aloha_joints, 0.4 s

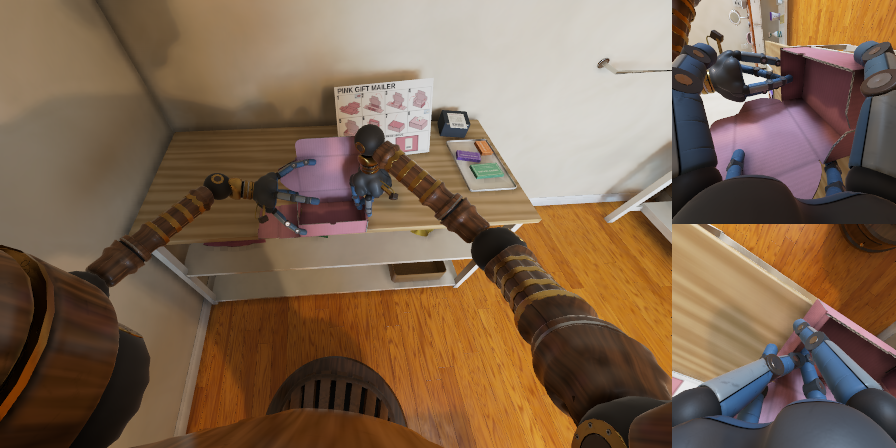R joints 17 52 -68 84 43 -108 -35, 713 -29 878, 4 -12 -99, 4 99 -12, 0, tips 0 30 158, 29 4 189, 2 38 191, -33 3 190. L joints 75 53 -98 93 124 -53 -39, 670 186 929, 24 -92 -30, -73 4 -68, 195, tips 0 120 173, 117 0 174, 1 -118 174, -123 -3 171. Torso joints 374. Base. Head 8 55. Camera 105 13 1608, 57 8 -82, 14 -99 0
[1.310, 0.924, -1.718, 1.627, 2.160, -0.932, -0.672, 1.00, 0.000, 0.120, 0.173, 0.117, 0.000, 0.174, 0.001, -0.118, 0.174, -0.123, -0.003, 0.171, 0.300, 0.912, -1.191, 1.473, 0.750, -1.878, -0.607, 0.00, 0.000, 0.030, 0.158, 0.029, 0.004, 0.189, 0.002, 0.038, 0.191, -0.033, 0.003, 0.190, 0.374, 0.000, 0.000, 0.000, 0.140, 0.959]

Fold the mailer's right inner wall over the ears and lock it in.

[1.308, 0.931, -1.720, 1.630, 2.161, -0.928, -0.654, 1.00, 0.000, 0.117, 0.175, 0.117, 0.000, 0.174, 0.000, -0.118, 0.174, -0.120, 0.001, 0.173, 0.301, 0.938, -1.231, 1.426, 0.777, -1.841, -0.807, 0.00, 0.000, 0.030, 0.158, 0.055, 0.034, 0.188, -0.017, -0.001, 0.175, -0.032, 0.004, 0.190, 0.373, 0.000, 0.000, 0.000, 0.143, 0.959]
